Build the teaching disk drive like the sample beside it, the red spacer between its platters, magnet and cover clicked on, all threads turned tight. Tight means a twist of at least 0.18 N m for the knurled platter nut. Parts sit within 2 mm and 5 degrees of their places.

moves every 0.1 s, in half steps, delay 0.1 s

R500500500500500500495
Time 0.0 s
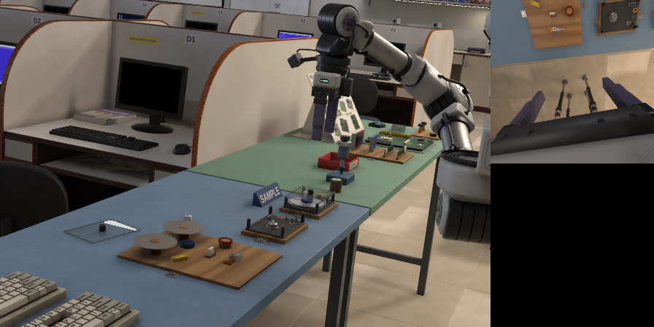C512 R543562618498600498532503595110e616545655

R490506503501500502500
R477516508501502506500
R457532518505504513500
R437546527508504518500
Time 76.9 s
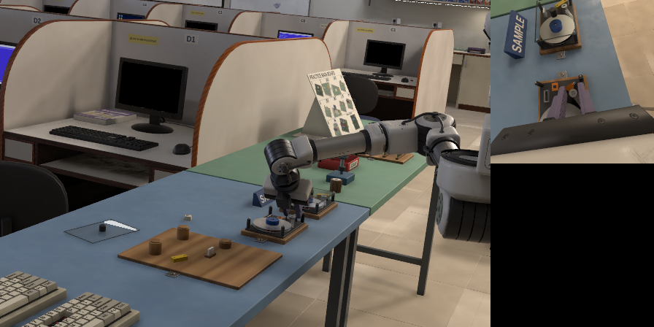C512 R540625689524576561593499464022e613563662

R462464466500462500500
R448478454502444499500
R442492448503434501500
R439498445501430502500
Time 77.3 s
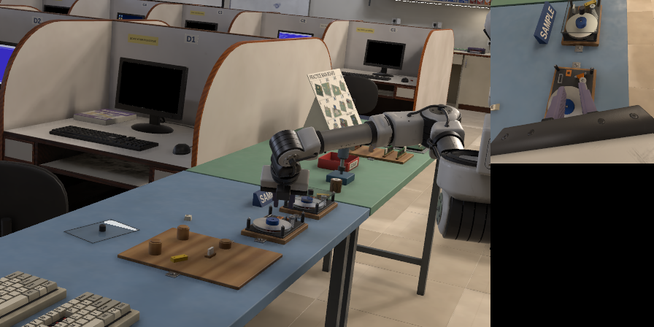C512 R529620680500575566600499501025e616559661

R438500444501430502500
R438500441501428502500
R439500438501428502500
R439500438501428502500
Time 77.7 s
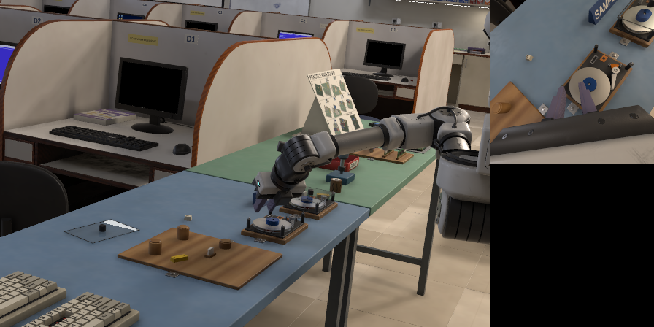C512 R516620667465575557585500552025e621561660

R441502437501430502500
R442500434500430500500e510510501
R442500434500428500500e503506501
R443500433499428503500e498506501
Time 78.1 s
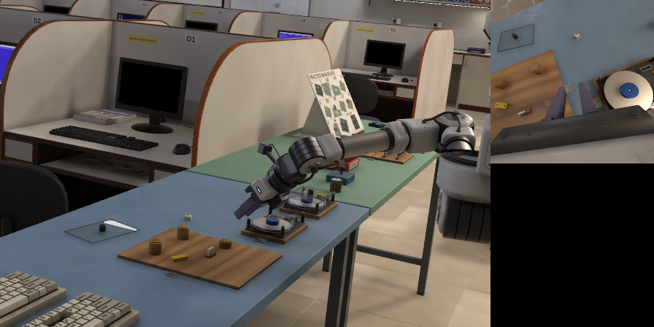C512 R503620653441574532547499589025e623563661

R445502432497428502500e489510504
R447500431498428501500
R450500432498430501500
R452500433498430501500
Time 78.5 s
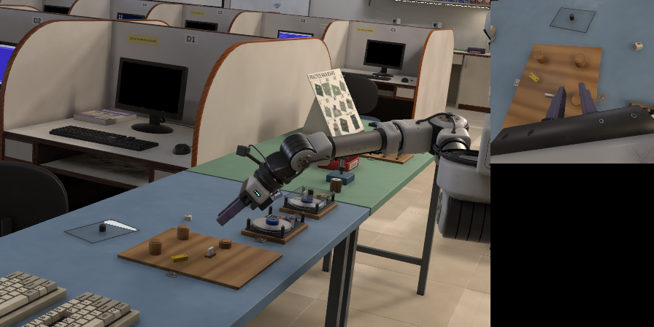C512 R491620639432574496495501600025e618565662

R452500433498428501500
R455504434499428503500e433582511
R460508438499434503500e427582505
R470518452498456501500
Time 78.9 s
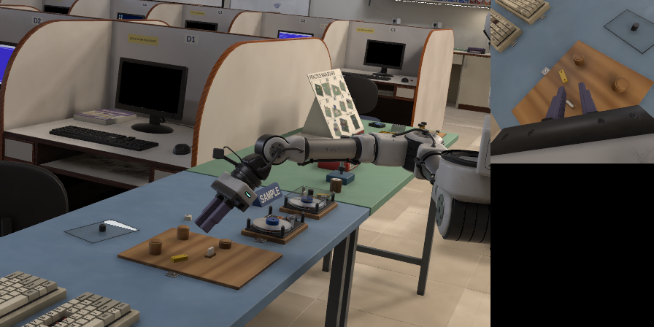C512 R481621625442573462447502585025e603580664

R480526470500478500500
R490526487
R495518496500498500500
R500510500
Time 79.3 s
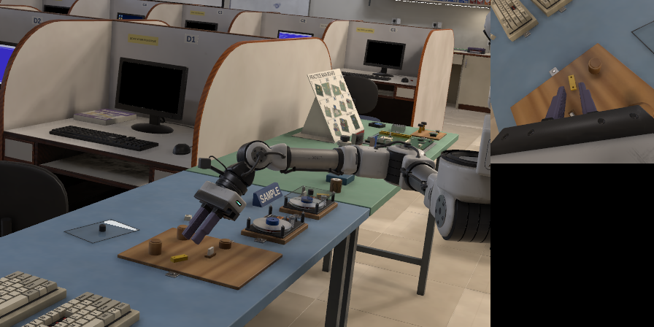C512 R479626620447572456438502579025e598585664

hold
hold
hold
R493510495
R486520487501498502500
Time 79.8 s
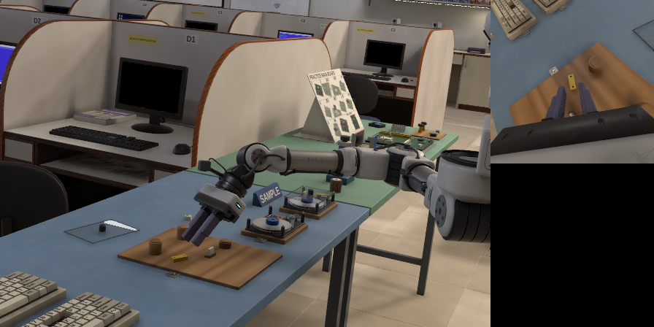C512 R479627620447572456438502579025e598586664

R485524486
R490524490
R495520496
R499514498
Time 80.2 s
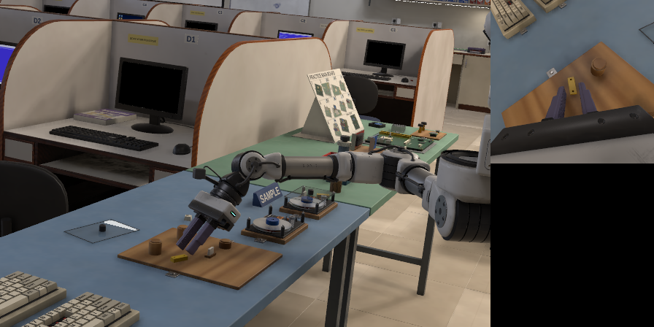C512 R476632618447572456438501578025e595588663

R499506498
hold
R500500500
R500500500500500500482
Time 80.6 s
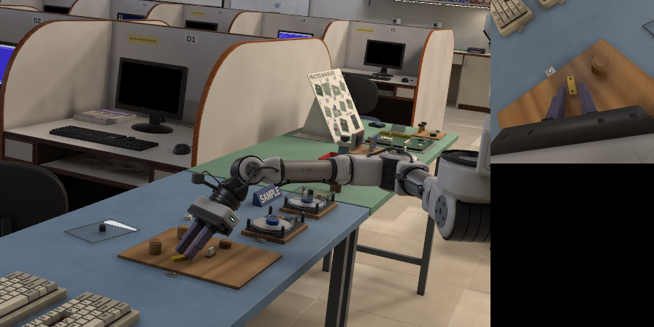C512 R476633618446572456438501578025e595588663

hold
R500500500
hold
hold
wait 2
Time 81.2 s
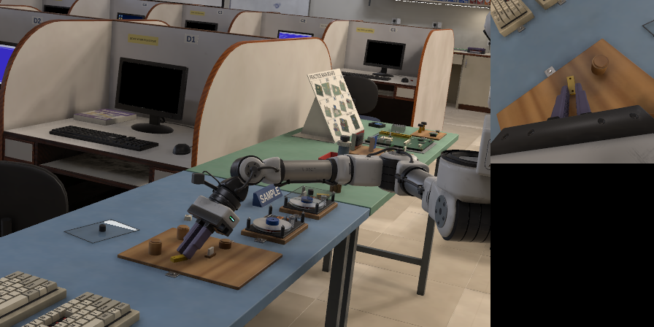C512 R476633618446572456438501578013e595588663

hold
R500482500
R501462502
R511442512500502500500
R525434527500504500500
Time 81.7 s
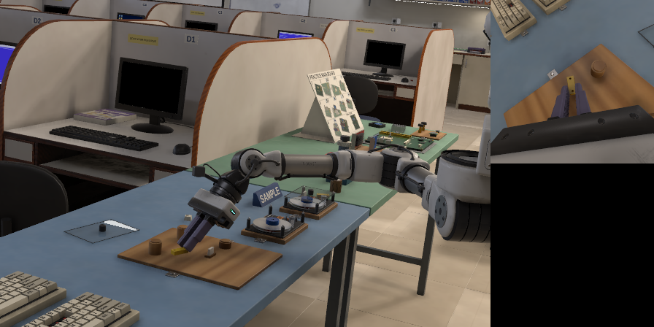C512 R477626619446572457438501579013e596585663

R543450551500510500500
R560478569500516500500
R568496579500520500500
R569500580500522500500
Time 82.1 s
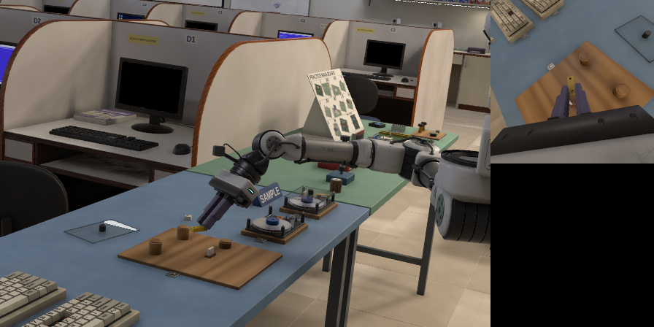C512 R489619632442572463447501585013e612582664

R567500581500520500500
R566500580499520498500
R568500579499520498500
R569500580502520499500
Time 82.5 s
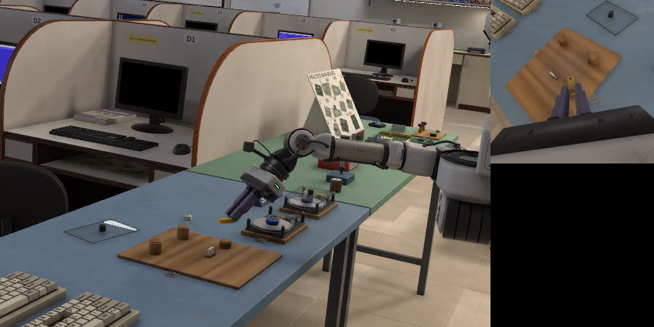C512 R503619650437572472461501592013e630582662

R569500580502520499500
R569500580500520500500
R569502580500520500500
R569502580499522498500
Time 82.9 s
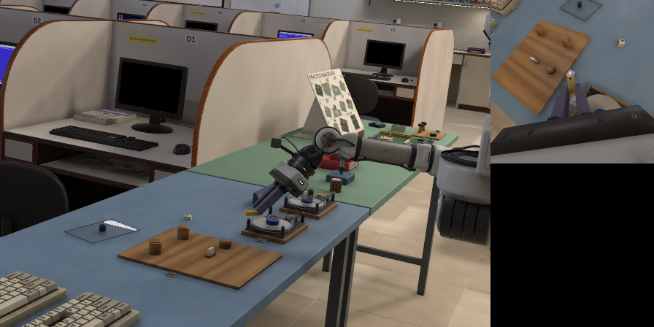C512 R519619667433572483476501597013e645583657

R567500581499522498500
R567500581502520499500
R567500577502520499500
R564504572500518500500
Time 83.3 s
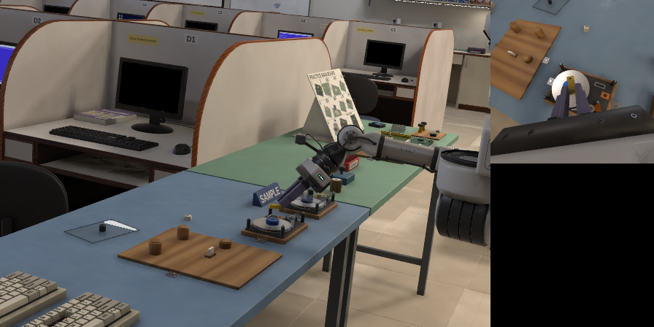C512 R534619684432573493491501600013e656584651

R547514554500512500500
R530522536500508500500
R514522517
R504518507
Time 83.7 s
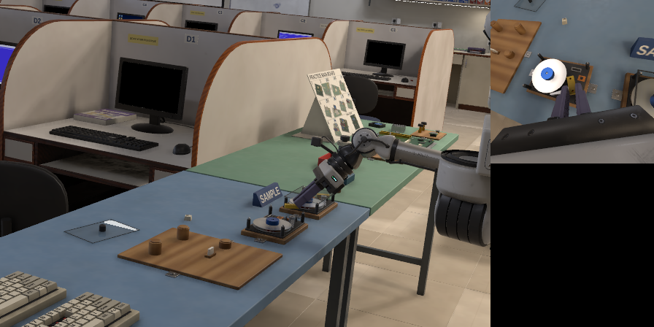C512 R542623693431573498498501600013e659587649

hold
hold
hold
R499500498
R499504498
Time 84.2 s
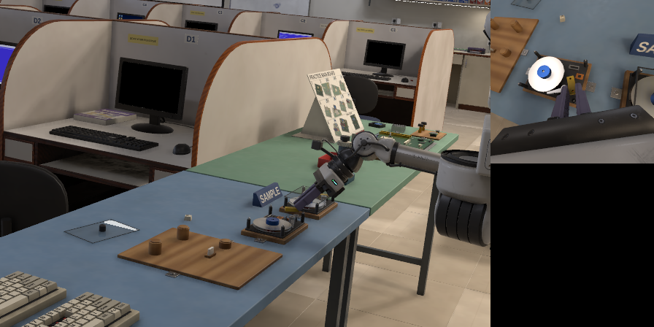C512 R541624693432573498498501600013e659587649

R501510497
R502512499502500499500
R502510499
R499510498
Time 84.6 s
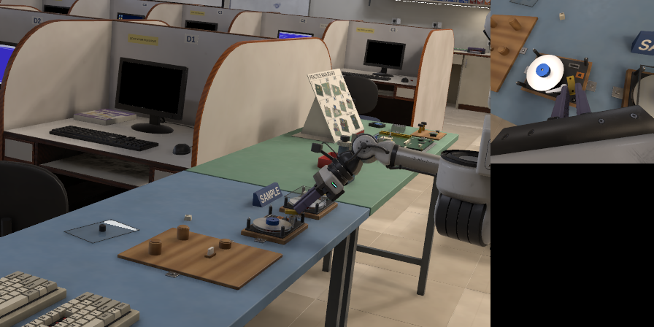C512 R541626692432573498498500600013e660588649

R500510500
R500510500
R500510500
hold
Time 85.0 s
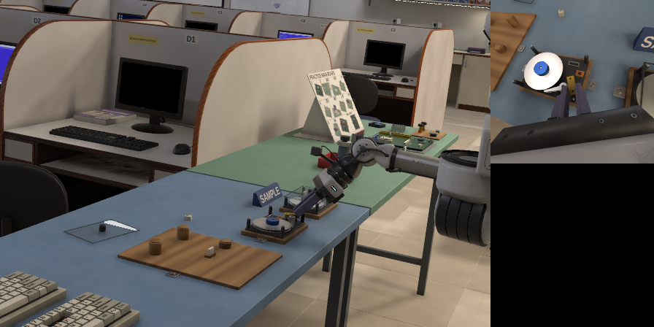C512 R541628692432573498498500600013e660589649

hold
hold
hold
R500500500
R500498500
hold
hold
R500498500500500500510
R500498500500500500506
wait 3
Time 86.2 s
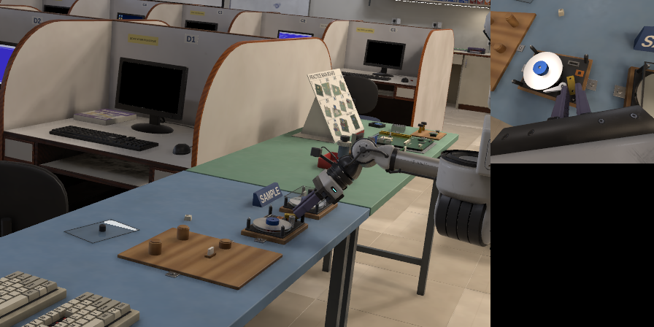C512 R541629692432573498498500600013e659589649

hold
hold
R500500500
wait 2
R499482498
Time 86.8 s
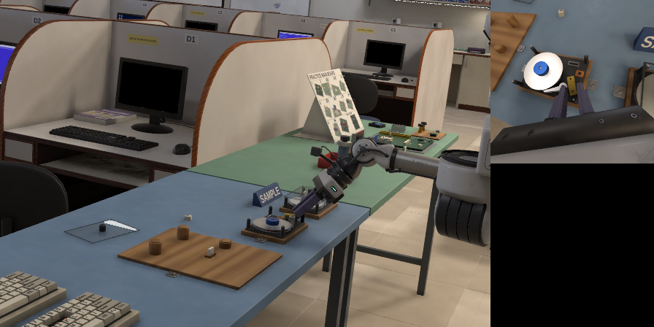C512 R541628692432573498498500600019e659589649

R496464493500502500511
R480462470501506502500
R461470444501510502500
R448482426501514502500
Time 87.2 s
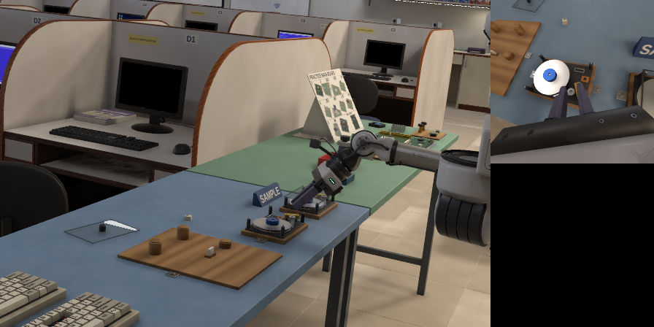C512 R537621686431573502502500600027e659583649

R442494415499518503500
R441500414499518503500
R440500415500518504500
R440500415500520504500
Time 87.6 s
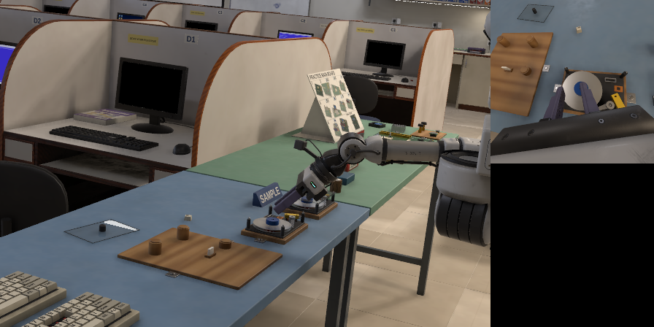C512 R524620668431571511515499599030e654570651

R441500414499520503500
R440500415499518503500
R441498416500518504500
R441498416500520504500
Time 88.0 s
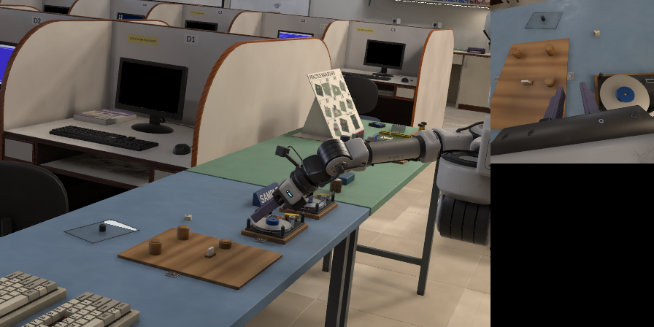C512 R511620649432570521528500596030e638568658

R441498416501520502500
R442500415501518502500
R445502421500518504500
R457510437499514503500
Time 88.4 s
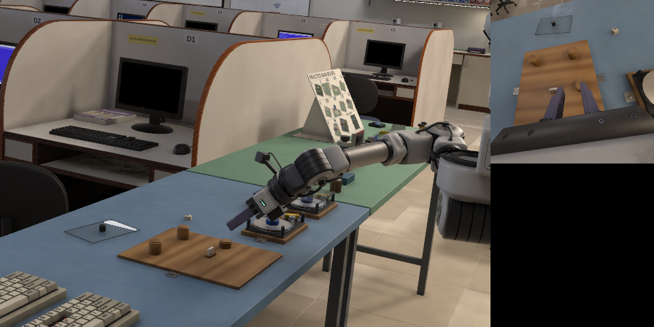C512 R498620631434568531542499591030e612571663

R471520457e428506500
R485522478500502500500
R496516493
R500510500
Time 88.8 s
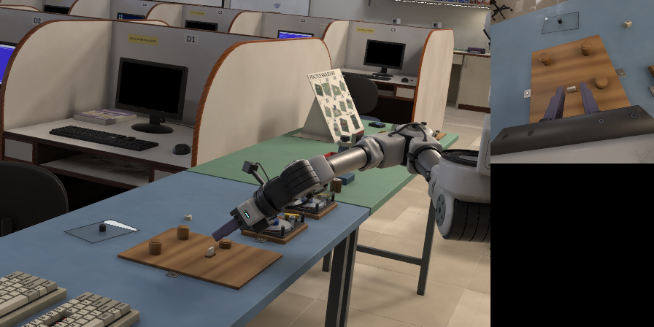C512 R494624625435568533544500590030e601573663

hold
hold
hold
R489510502
R479520503
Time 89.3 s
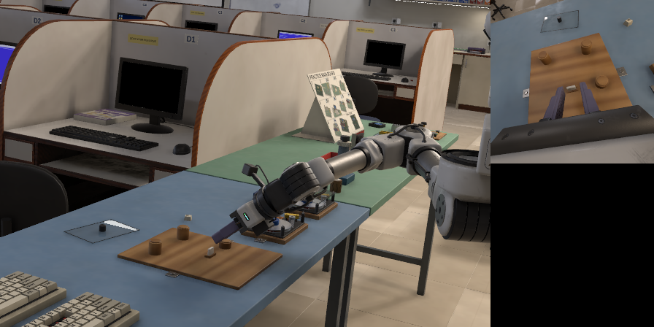C512 R494625626435568533544500590030e600573663

R479524503500498500500
R485524502
R492520502
R496516500
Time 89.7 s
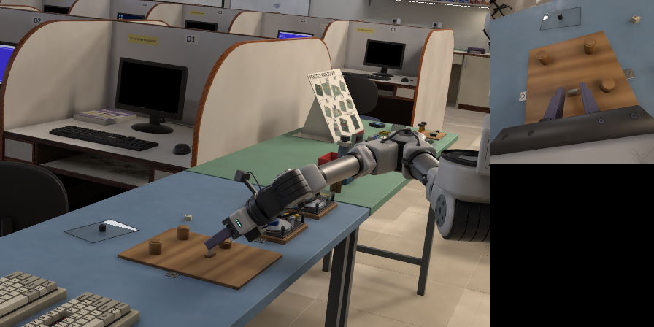C512 R490630626434568532544499590030e598577663

hold
R500502500
R502500499500500500486
hold
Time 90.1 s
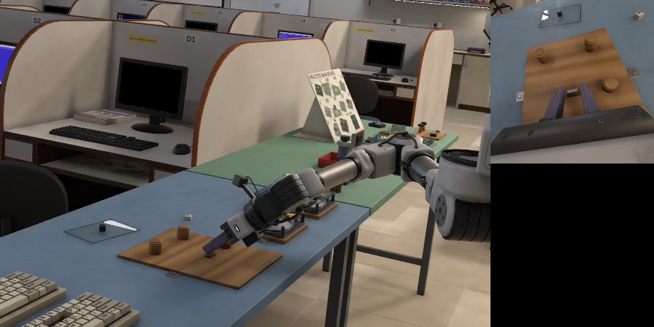C512 R490632626434568532544499590030e597578663

R500500500
hold
hold
hold
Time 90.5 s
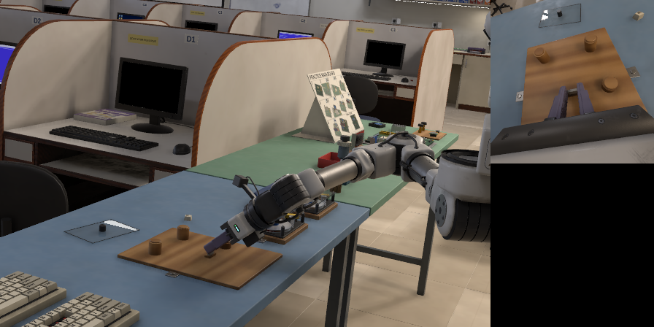C512 R490632626434568532544499590019e597578663

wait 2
R500482500
R501460502
R509438516e527454498
R518430536
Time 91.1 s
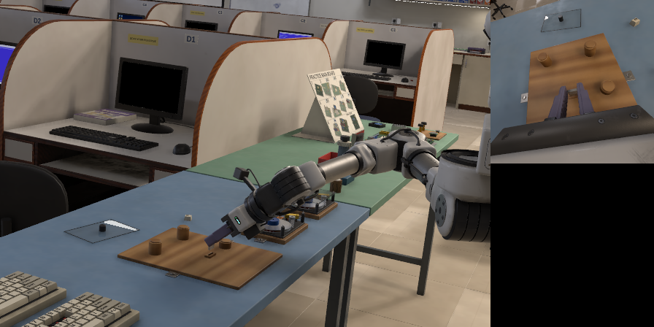C512 R490624628434568532544500590019e600572663

R531452563
R542480585
R547496595e603500494
R548500597e597498488
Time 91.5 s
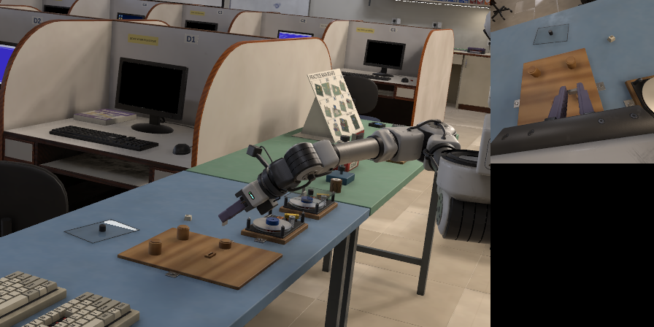C512 R499617644434568532544500590019e619569662

R549500598
R549500598
R548500597
R548500597502500499500e561494479
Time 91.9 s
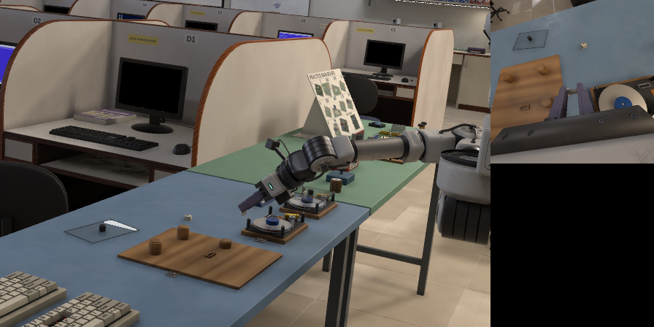C512 R510617665434568532544500590019e637570659

R548500597e554490478
R549500594
R548504592
R544508588
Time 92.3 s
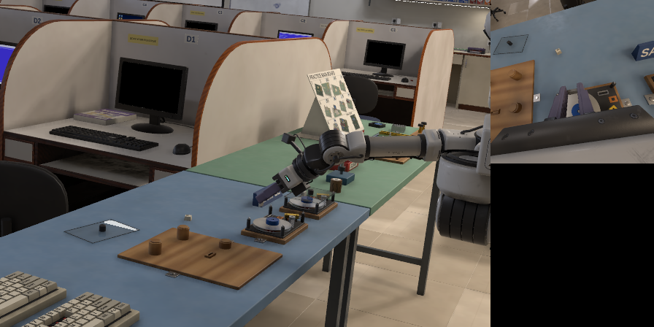C512 R521617686434568532544499590019e648569654

R532520564
R518532536
R507532517
R503522505499500498500
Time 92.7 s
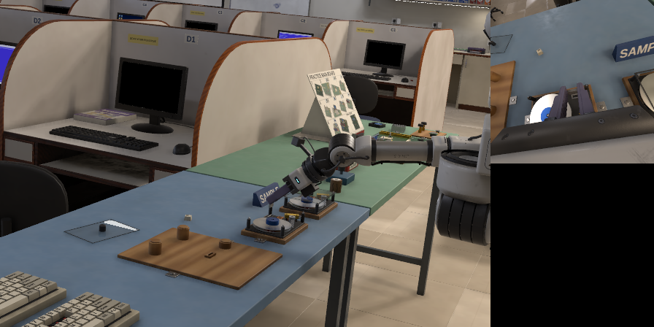C512 R525623695434568532544499590019e651573654

R500510500
hold
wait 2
R500502500
R502506499
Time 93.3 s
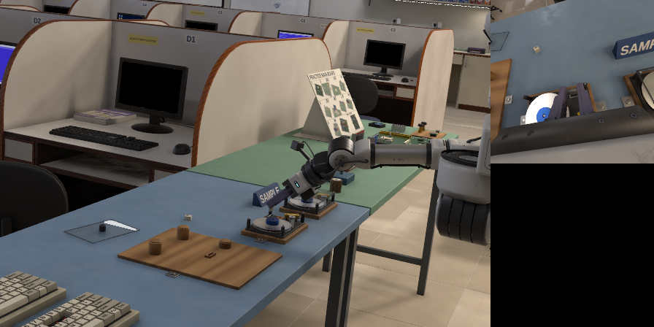C512 R525624695435569532544499590019e650574654

R502510499
R502510499500502500500
R502510499
R500510500
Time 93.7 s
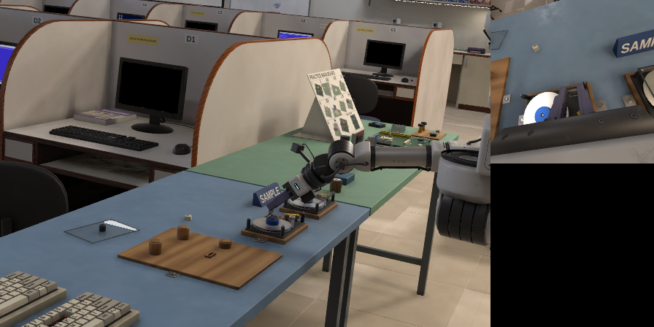C512 R526626695435569533544499590019e650575654

R500510500
R500510500
R500510500
R500510500
